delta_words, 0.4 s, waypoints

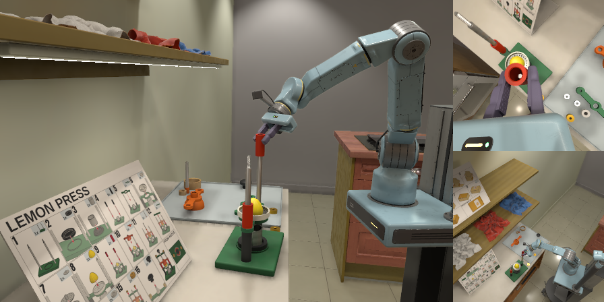R 95 187 1010, -61 64 -46, -60 1 80, 25. Base. Camera 495, 0 22 98, 100 -1 0

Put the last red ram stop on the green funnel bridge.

R down 90 away 1 tipaway 0 close 6 B500500500
